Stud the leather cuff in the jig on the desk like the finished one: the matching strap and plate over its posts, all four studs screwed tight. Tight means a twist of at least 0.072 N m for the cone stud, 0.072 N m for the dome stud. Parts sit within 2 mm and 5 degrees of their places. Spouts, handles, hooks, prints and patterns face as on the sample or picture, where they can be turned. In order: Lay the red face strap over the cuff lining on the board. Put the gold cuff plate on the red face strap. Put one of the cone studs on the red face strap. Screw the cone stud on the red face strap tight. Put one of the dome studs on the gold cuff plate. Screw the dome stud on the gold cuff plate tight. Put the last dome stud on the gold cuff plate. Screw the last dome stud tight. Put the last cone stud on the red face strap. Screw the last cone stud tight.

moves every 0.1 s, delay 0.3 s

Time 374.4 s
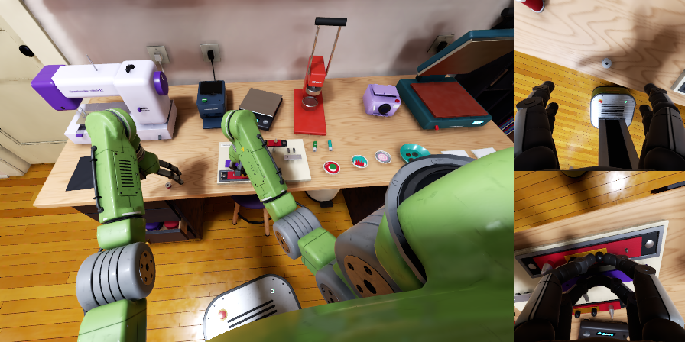C556 R495662364503599514403500523009t518488646i518513646m482506644r482493644e531628294 L425649338500600500592500539126t518574647i518426647m482426647r482574647e446605266

hold
hold
R500498499500494500500t500506498i499492497m500497499r500504499
R499496500500485500500t500502499i500497499m500499499r500501499
R496495501500467500500t500499500i500501500m500501500r500499500
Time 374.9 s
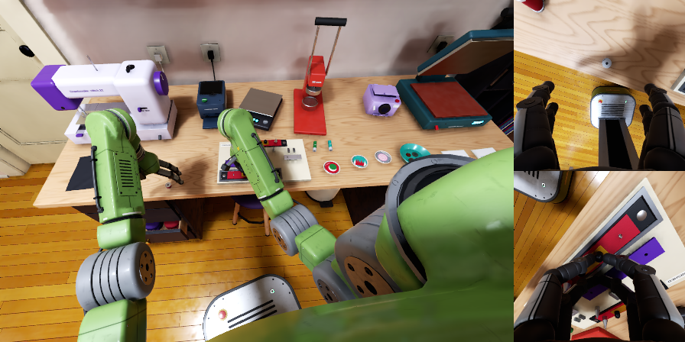C556 R497662363509599511424500564009t518488646i518513646m482506644r482493644e529628295 L425649338500600500592500539126t518574647i518426647m482426647r482574647e446605266

R494495502500451500500t500498500m500501500
R493497500500443500500t500497500i500503500m500502500r500498500e505495497
R493498499500441500500t500496500i500504500m500506501r500495501
R493499498500441500500m500508501r500494501
R494500496500442500500m500508502r500494502
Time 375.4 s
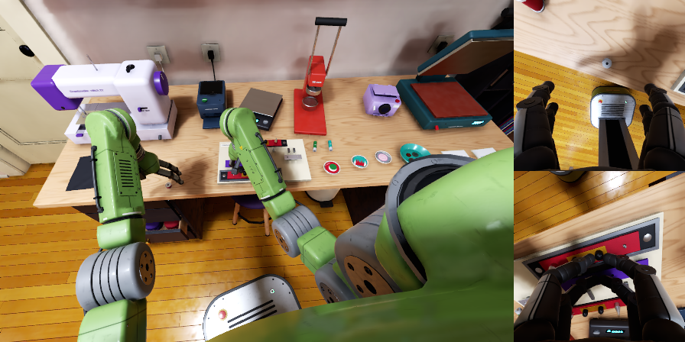C556 R495661364502599514401500512011t518486647i518513646m482507644r482492644e531628294 L425649338500600500592500539126t518574647i518426647m482426647r482574647e446605266

R495500494501441500500i500501501r500495502
R495499493501441500500m500503501
R497499492500441500500
R499499492500441500500r500499500
R501500492500441500500m500501500r500499500
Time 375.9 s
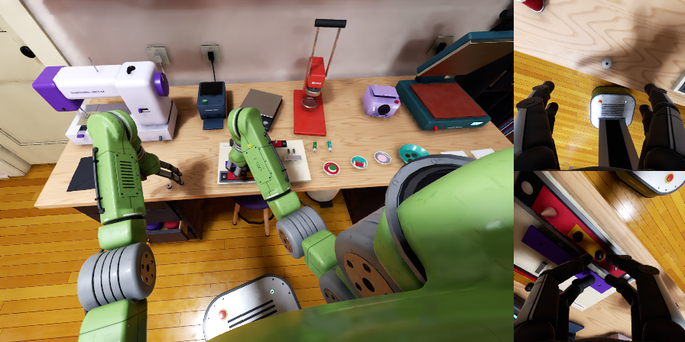C556 R491662362489599508445500416018t518483646i518517646m482516646r482484646e533626293 L425650338500600500592500539126t518574647i518426647m482426647r482574647e446605266

R502501492500443500500
R502503493500452500500
R503504495500463500500
R502502497500479500500
hold
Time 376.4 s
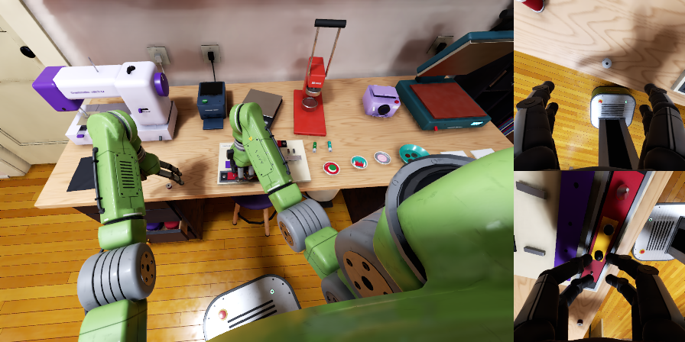C556 R490662358488599493548500412018t518483646i518517647m482517646r482483646e533619295 L425650338500600500592500539126t518574647i518426647m482426647r482574647e446605266

R500500499501499500500
hold
hold
R500499499500501500500t500503500i500497499m500498500r500502500
R500499500500503500500t500505500i500494499m500496500r500505500
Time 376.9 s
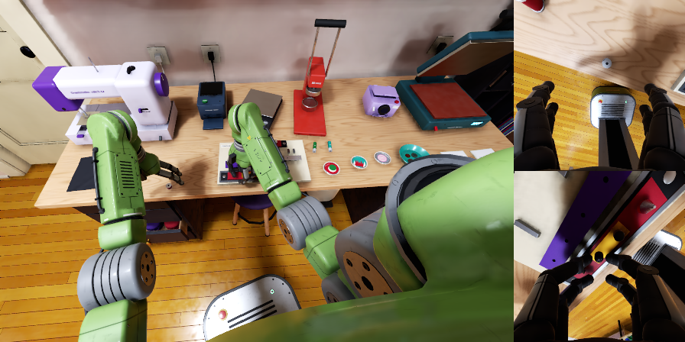C556 R491663357490599491570500428018t518483646i518517647m482517646r482483646e532616296 L425650338500600500592500539126t518574647i518426647m482426647r482574647e446605266

R500499500500506500500i500495500
R500499500500510500500t500503500m500496500r500504500
R499499502500524500500t500503499i500497499m500497499r500503499e501504499
R498500504500539500500t500505498i500494497m500495498r500505498
R498500505500550501500
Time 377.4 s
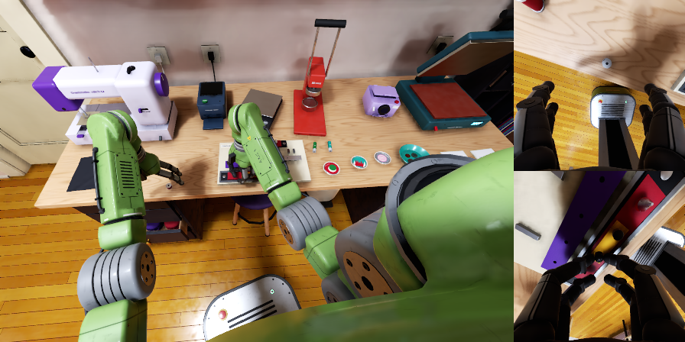C556 R491663357490599491565500424012t518486647i518514647m482514646r482487647e533617296 L425650338500600500592500539126t518574647i518426647m482426647r482574647e446605266

R499499506500556501500t501506498i500492497m500495498r500505498
R501499507500559500500
R502500507500560500500
R504500506500559500500t500506498
R506499505500559500500
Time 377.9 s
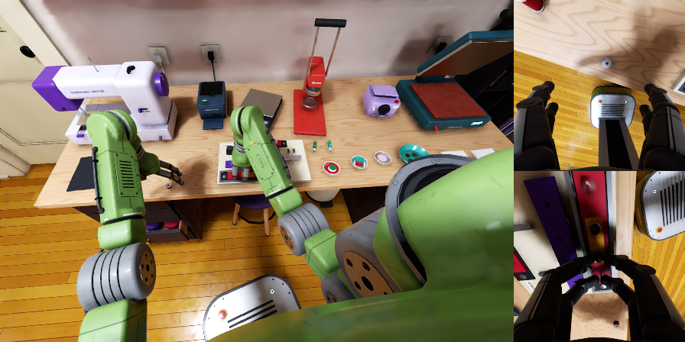C556 R490663361486599504475500403010t518487647i518513646m482508644r482493644e533624294 L425650338500600500592500539126t518574647i518426647m482426647r482574647e446605266

R507500503500559500500
R507500502500559500500
R508500500500559501500
R508500499500559501500
R507500497500554500500
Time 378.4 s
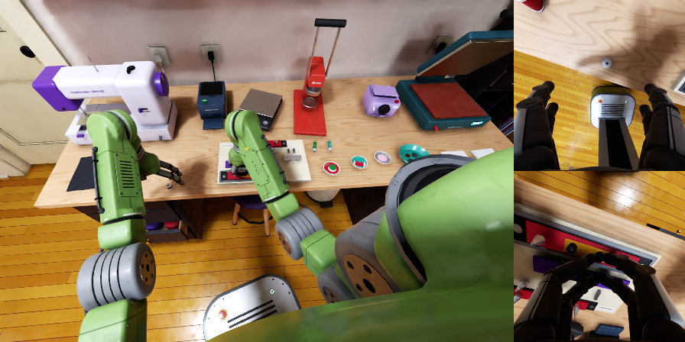C556 R493663364496599514405500468009t518488647i518513646m482508644r482493644e532628293 L425650338500600500592500539126t518574647i518426647m482426647r482574647e446605266

R506500497500546500500
R503500498500528500500
R501499499500510500500
hold
hold
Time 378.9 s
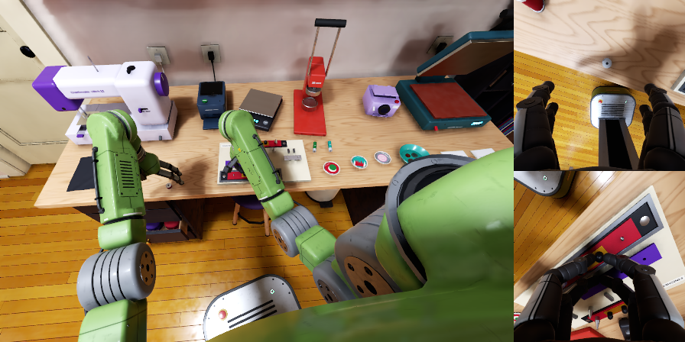C556 R497663363508599511422500562009t518488647i518513646m482508644r482493644e530629295 L425650338500600500592500539126t518574647i518426647m482426647r482574647e446605266

R500498500500494500500t500504498i500494498m500499500
R499496500500485500500t500502499i500498499r500501500
R497495501500468500500t500499500i500501500m500501500r500499500
R494496501500452500500t500498500
R493497500500445500500t500497500i500503500m500502500r500498500
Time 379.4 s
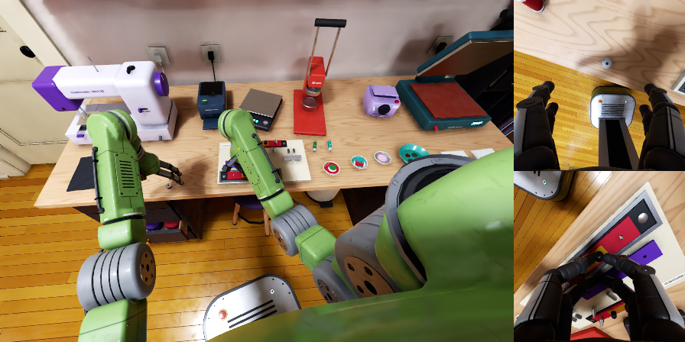C556 R497663364508599511419500558009t518488647i518513646m482508644r482493644e530628295 L425650338500600500592500539126t518574647i518426647m482426647r482574647e446605266

R493498499500443500500t500495500i500505500m500506501r500494501
R493500498501442500500i500503500m500507501r500492501
R494500497501442500500i500502500m500506502r500493502
R495499495500443500500m500504501r500495501
R495499493500443500500m500503501r500497501
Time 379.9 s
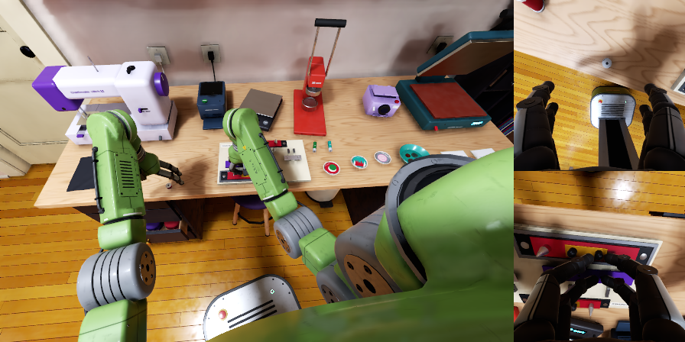C556 R493661364496599513405500469016t518484646i518516646m482511645r482489645e532627294 L425650338500600500592500539126t518574647i518426647m482426647r482574647e446605266

R497500492500443500500m500502501
R499499492500443500500
R500499492500442500500
R501499491500442500500
R503499492501443500500
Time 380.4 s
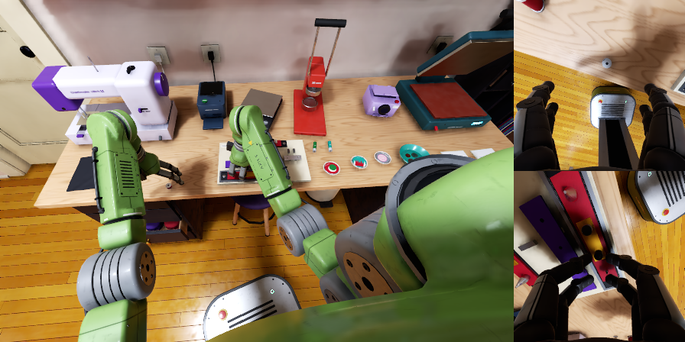C556 R490661361486599502482500402019t518482646i518517646m482517646r482483646e533624294 L425650338500600500592500539126t518574647i518426647m482426647r482574647e446605266

R505499493501443500500
R506500494500442500500
R506502495500444500500
R506503497500454500500
R504504498500467500500
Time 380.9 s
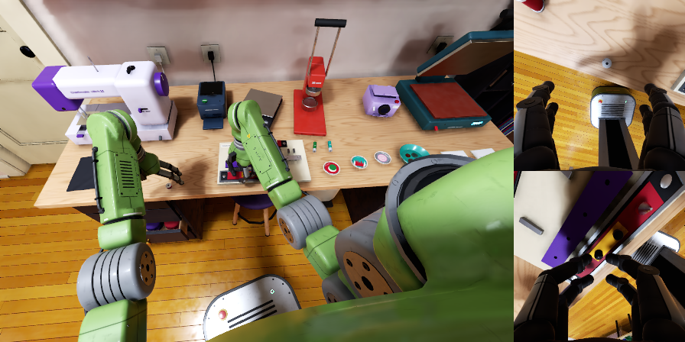C556 R492661357491599490579500438019t518482646i518517646m482517647r482483646e532615296 L425650338500600500592500539126t518574647i518426647m482426647r482574647e446605266

R502502499500483500500
R501500499500494500500
Re501493499
hold
hold
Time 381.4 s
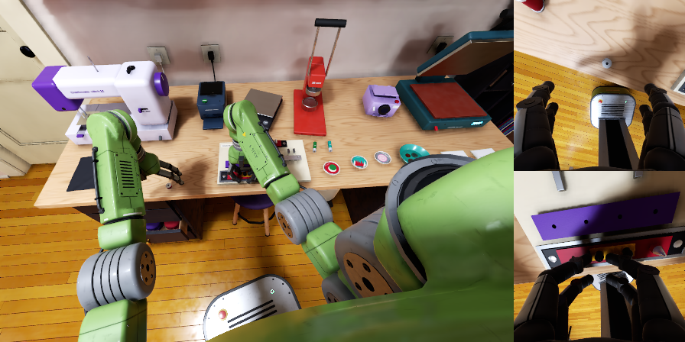C556 R494663356500599486600500496019t518482646i518517646m482517647r482483646e531609297 L425650338500600500592500539126t518574647i518426647m482426647r482574647e446605266

R501500500500501500500t500503500i500498500m500497500r500502500
R500500500501503500500t500505500i500496500m500495500r500504500
R500499499501505500500m500495500r500504500
R499499499500509500500t500504500i500496500m500496500r500504500
R498499500500522500500t500503499i500496499m500495498r500504499
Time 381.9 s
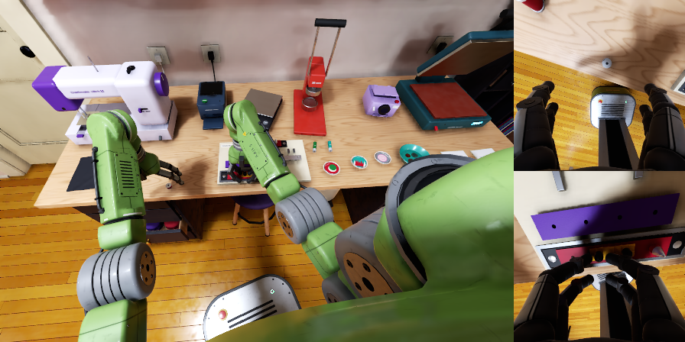C556 R494663356499599486600500495017t518484646i518516646m482516647r482484646e531608297 L425650338500600500592500539126t518574647i518426647m482426647r482574647e446605266

R496500501500535500500t500505498i500494498m500494497r500506498
R495500502500545501500i500494497e503511498
R495499503500550501500t500506498i500492497m500495498r500505498
R496499503500552500500
R497500504500552500500i500493498
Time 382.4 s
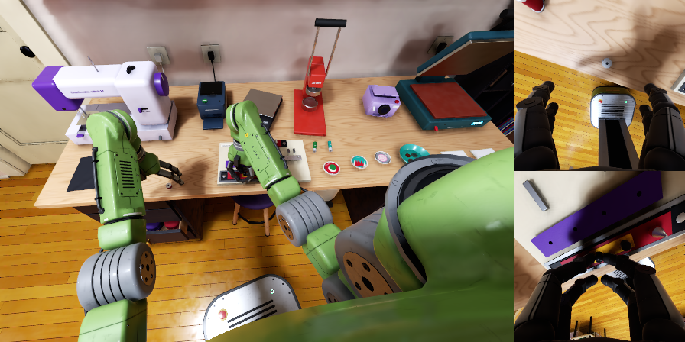C556 R492663357492599489585500447010t518487646i518513646m482508644r482491645e532612296 L425649338500600500592500539126t518574647i518426647m482426647r482574647e446605266

R498500505500553500500m500498500
R499500506500553500500
R500500506499552500500
R502500506499553499500
R503501506499553498500
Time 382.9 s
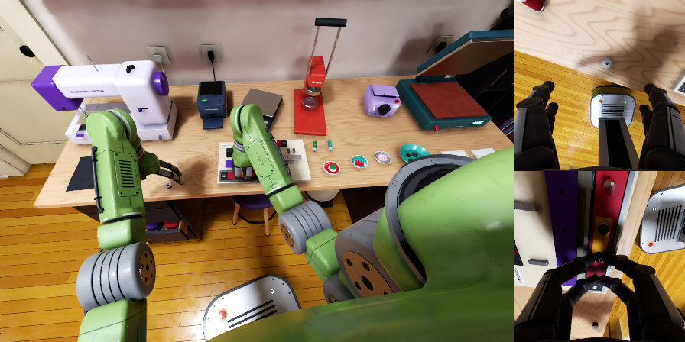C556 R490662360486599499513501401009t518487647i518512646m482506644r482492644e533619294 L425649338500600500592500539126t518574647i518426647m482426647r482574647e446605266

R504502505499551499500
R504502503499544499500
R504501502499535499500
R502501501500520500500
hold
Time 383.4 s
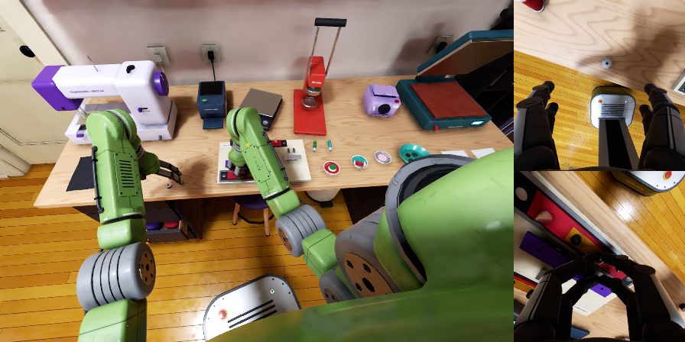C556 R491663363492599508426500433009t518487647i518513646m482506644r482492644e532624294 L425649338500600500592500539126t518574647i518426647m482426647r482574647e446605266

R500501499500501500500
hold
R500501500500500500500
R501501500500506500500
R502501501500512500500
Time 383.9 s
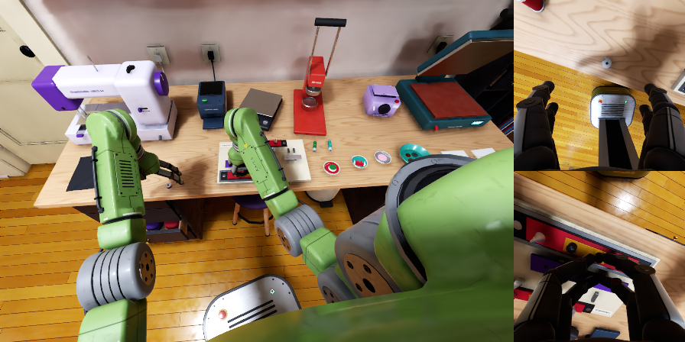C556 R492663364495599510411500454009t518487647i518512646m482506644r482492644e532625294 L425649338500600500592500539126t518574647i518426647m482426647r482574647e446605266

R502501501500515500500
R502501500500515500500
R502501500500509500500
hold
hold
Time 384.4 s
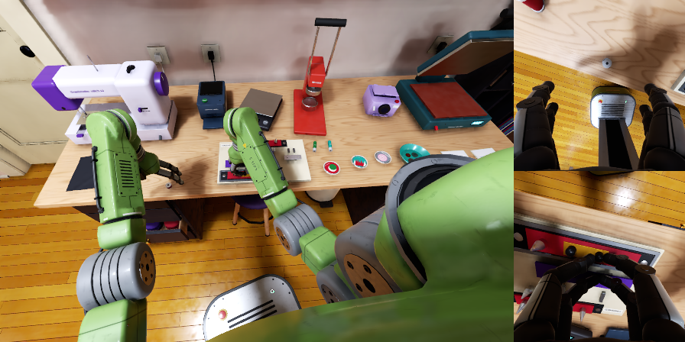C556 R493663365497599510404500471010t518487647i518513646m482506644r482492644e531626295 L425649338500600500592500539126t518574647i518426647m482426647r482574647e446605266

Rt501507497i499490496m500496498r500505498
Rt501514494i499481492m500487494r500513494
Rt501520490i499472485m500478487r500522488
Ri499472485
R501501499500501500500t500520490i499472485r500522488
R501502499500503500500i499472485m500479488
R502502499500509500500i499472485
R504501499500528500500
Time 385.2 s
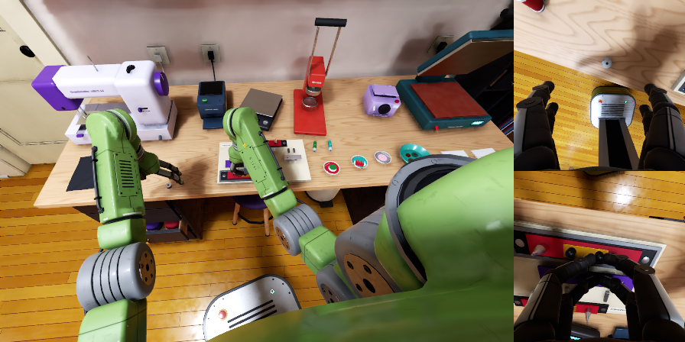C556 R493663365498599510403500476007t518489646i518512646m482504644r482494644e531626295 L425649338500600500592500539126t518574647i518426647m482426647r482574647e446605266

R507501498500548500500
R508502497500557500500i499473486
R507502496500554500500
R504502496500534500500i499473486
Ri499475487
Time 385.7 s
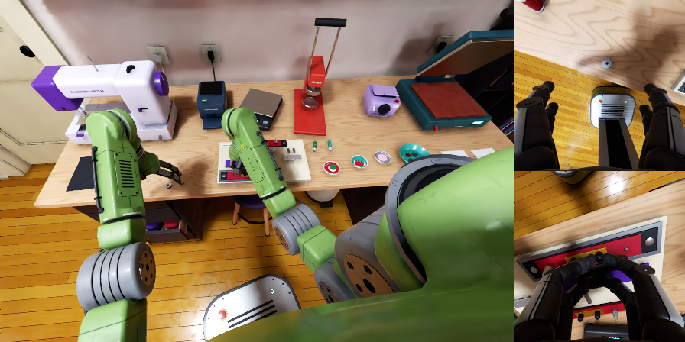C556 R495663365503599510404500528007t517489646i518511645m482504644r482494644e531627296 L425649338500600500592500539126t518574647i518426647m482426647r482574647e446605266

R500503497500502500500t502520490i498476488
R499503497i498476488
Ri498476488
Rt501515493i499481491m500484491r500516491
R499502497t500505498i499493498m500494498r500506498
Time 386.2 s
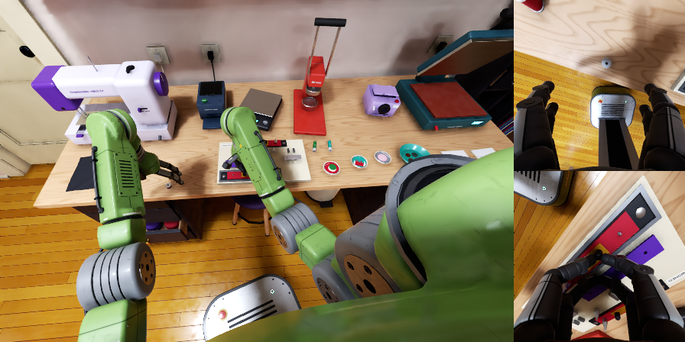C556 R497663364507599509424499565005t517489646i518510645m482504644r482494644e530628296 L425649338500600500592500539126t518574647i518426647m482426647r482574647e446605266

Rt500499500i500501500m500501500r500499500
R499501497t500499500i500501500m500501500r500499500
Rt501499500i500501500m500501500r500499500
R499498498501495499500t500499500i500501500m500502500r500498500
R499497498502488498500t500497500i500503500m500503500r500497500
R497497500502475498500t500497499
R495498501501462499500t500499499
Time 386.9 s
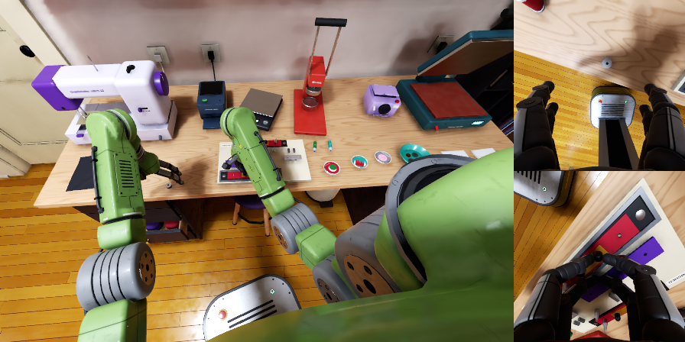C556 R497663364507599509423499564011t517486647i518513645m482507644r482492645e530628296 L425649338500600500592500539126t518574647i518426647m482426647r482574647e446605266

R495498501501455500500m500504500r500497500
R495499500500456500500t501500500i500501500m500506501r500495501e505496496 Le500501501
R496501500500464500500i500502501m500506502r500495502
R497502499500474500500t501499501m500505502r500496502
R499502498500486500500r500497501
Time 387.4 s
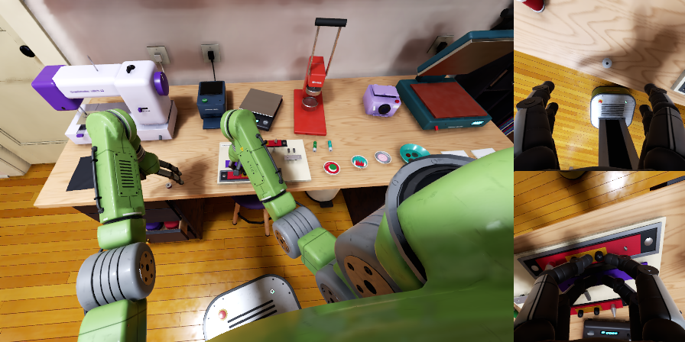C556 R495662364501599514400500508016t517483646i518515645m482511644r482488645e531628294 L425649338500600500592500539126t518574647i518426647m482426647r482574647e446605266

R500499499
Rm500501500
hold
Rt500503500i500498500m500498500r500503500
R500500499t500506500i500496500m500496500r500505500
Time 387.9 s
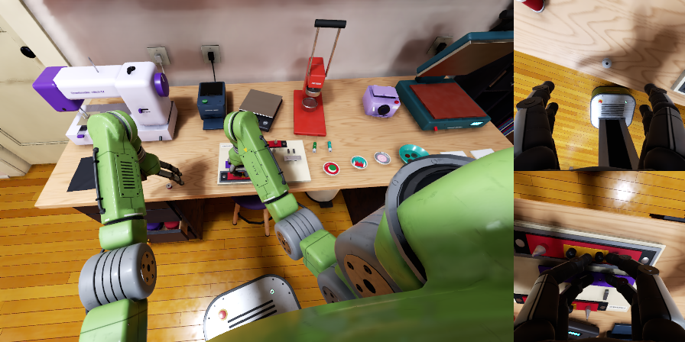C556 R493664364497599514403500476019t518482647i518517646m482517646r482483646e532628293 L425650338500600500592500539126t518574647i518426647m482426647r482574647e446606266

Rm500496500
R500500500t500501500i500499500m500499500r500501500
R500501500499500500500t500504498i500495498m500495498r500505498
R500501499498500500500t500505497i500493497m500494497r500506497
R500501499497500500500t500506498m500493498r500507498
R500501500m500496499
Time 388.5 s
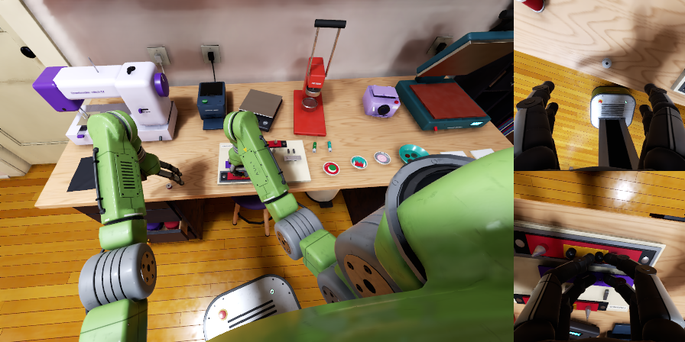C556 R493664364497599514403500476012t519486647i518514646m482513646r482487646e532628293 L425650338500600500592500539126t518574647i518426647m482426647r482574647e446606266

hold
hold
Rt500507497i500491497m500496498r500504498
R500501499t500513494i500482492m500488494r500512493
Rt500520490i500473486m500479488r500521488
R500501499i500473486
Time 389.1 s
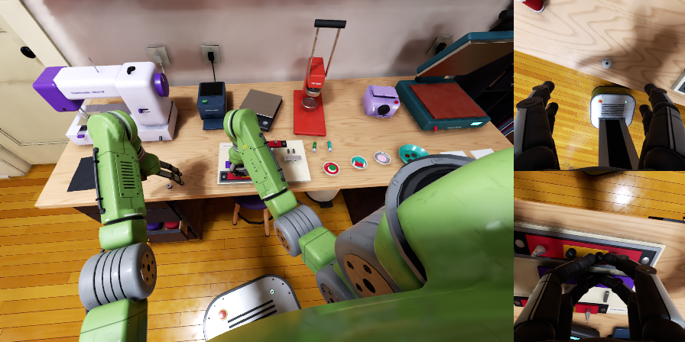C556 R493664364497599510403500476009t519488646i518513646m482506644r482494644e531627295 L425650338500600500592500539126t518574647i518426647m482426647r482574647e446606266

R500501499500501500500
R500501499500503500500
R501501499500509500500
R504501499500529500500
R507501499500549500500
R508501497500557500500
R507502496500555500500
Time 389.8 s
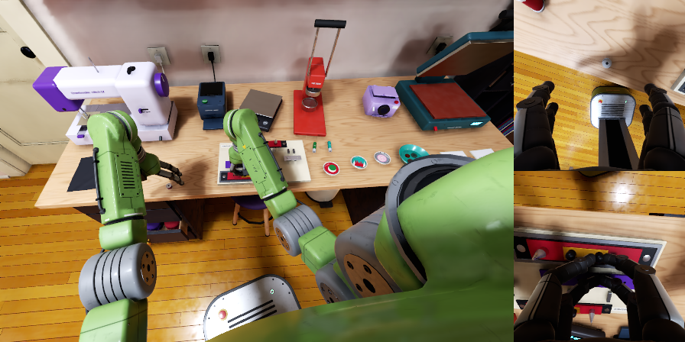C556 R493664365498599510401500488008t518488646i518512645m482506643r482495643e531627295 L425650338500600500592500539126t518574647i518426647m482426647r482574647e446606266

R505502498500535500500
R503502500501513500500
R502502501501503499500
hold
hold
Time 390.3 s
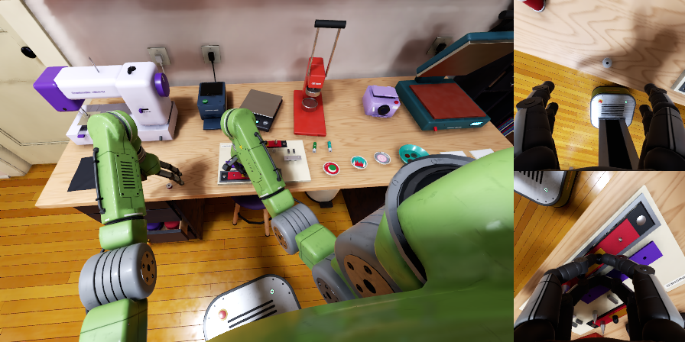C556 R496664364506600508423500563005t518489645i518510645m482506643r482495643e530628297 L425650338500600500592500539126t518574647i518426647m482426647r482574647e446606266

Rt500514493i500481491m500485492r500515492
R502501501t500505498i500493498m500495498r500505498
Rt500499500i500501500m500501500r500499500
R502500501t500499500m500501500r500499500
R502498500t500499500i500501500m500502500r500499500
R502496500t500499500i500502500m500502500r500498500
R501493499500498500500t500497500i500503500m500503500r500497500
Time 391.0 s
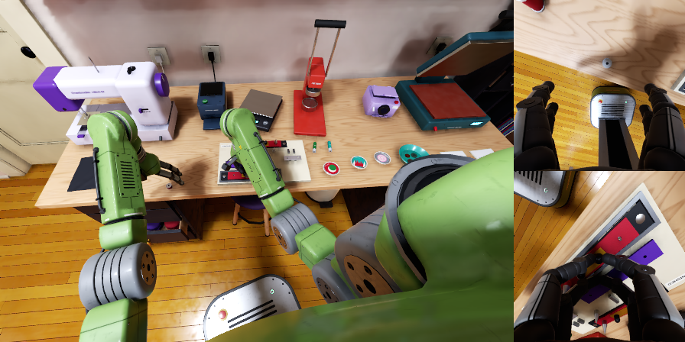C556 R496664364506599508423500564009t518487646i518512645m482507644r482494644e530628296 L425650338500600500592500539126t518574647i518426647m482426647r482574647e446606266

R500490499500493500500
R501487500501481500500t500497500i500503500m500506501r500493501
R503486501501468500500t500498500i500503501m500507502r500492502
R508488505500456500500t500498500m500507502r500493502
R513491510500450500500t500498501i500502501m500505502r500495502
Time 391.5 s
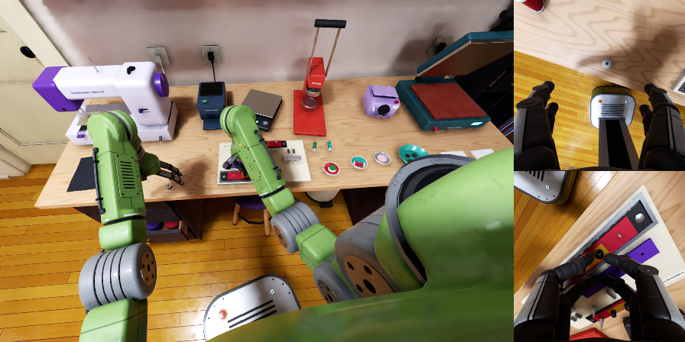C556 R497660364505599509415500553016t518484646i518516645m482511644r482489644e530626296 L425650338500600500592500539126t518574647i518426647m482426647r482574647e446606266

R516495513501447500500
R517499515501446500500
R518501516501446500500i500501500r500499500
R519501517501447500500
R519500517502447500500
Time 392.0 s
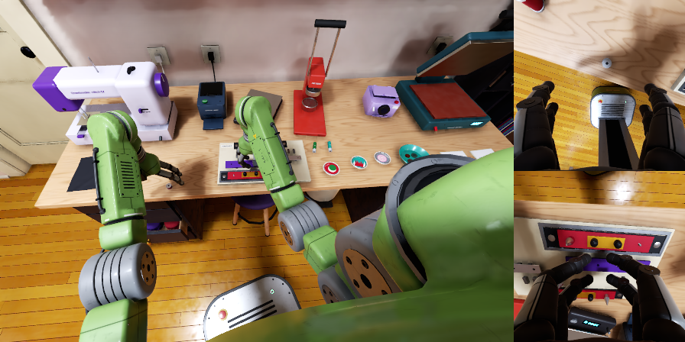C556 R502656369496599511403499474021t518481647i518518646m482518646r482482646e534623296 L425650338500600500592500539126t518574647i518426647m482426647r482574647e446606266

R518500516502447500500
R517501515501446500500
R516500514501446500500
R514500513501446501500
R512500511500447501500
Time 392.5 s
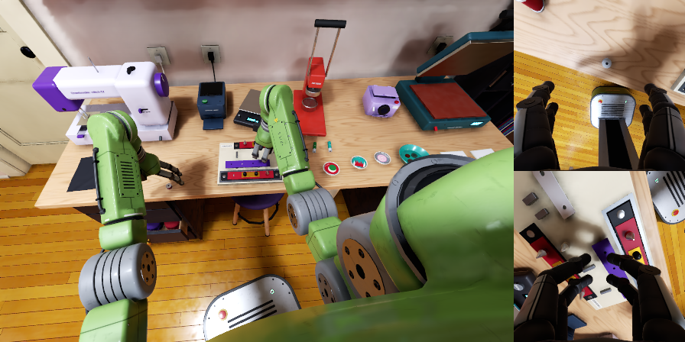C556 R512657378488599504470500405022t518481647i518519646m482518646r482481646e538617303 L425650338500600500592500539126t518574647i518426647m482426647r482574647e446606266

R509499509500450500500
R507499507501455500500
R505500504501467500500
R504499502501479500500
R502499500501490500500
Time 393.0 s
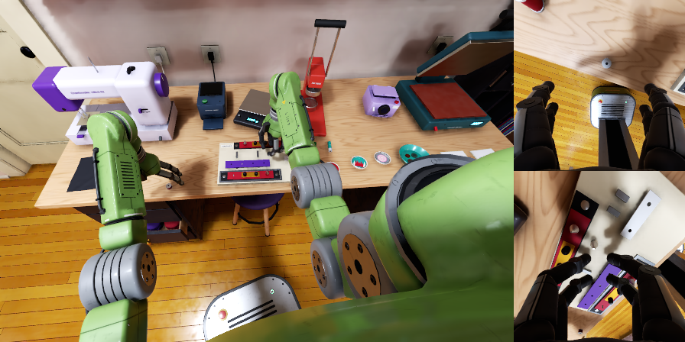C556 R518658384489599491563500422022t518481647i518519646m482518646r482481646e539606314 L425650337500600500592500539126t518574647i518426647m482426647r482574647e446606265

hold
R500499499500500500500
hold
hold
R499505499
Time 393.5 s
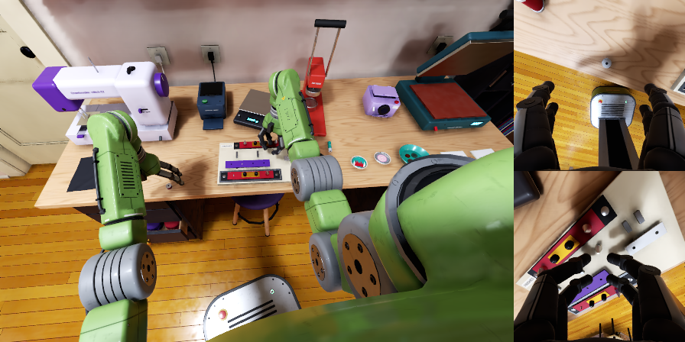C556 R520658386492599489581500442022t518481647i518519646m482518646r482481646e539603317 L425650337500600500592500539126t518574647i518426647m482426647r482574647e446606266

R499511499
R499514499
R500514499
R500512499
R500508499
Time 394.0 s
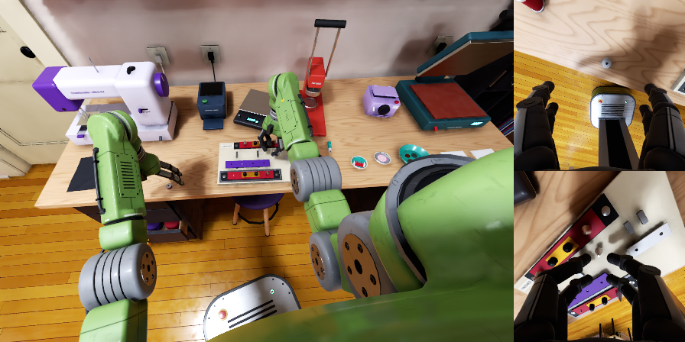C556 R519661386492599489581500442022t518481647i518519646m482518646r482481646e539604317 L425650337500600500592500539126t518574647i518426647m482426647r482574647e446606266

R500503499
hold
hold
hold
Rt500506500i500495500m500495500r500505500
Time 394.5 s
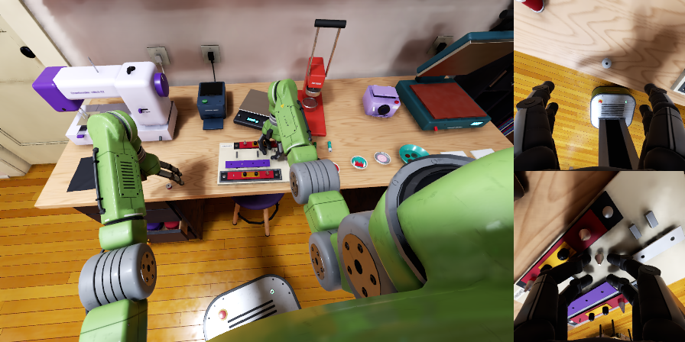C556 R519666386492599489581500442022t518481647i518519646m482518646r482481646e539607317 L425650337500600500592500539126t518574647i518426647m482426647r482574647e446606266

hold
R500499498t500506500
Rt500501500m500499500
Rt500504498i500495498m500495498r500505498
Rt500508497i500489496m500490496r500510496
Ri500490496
hold
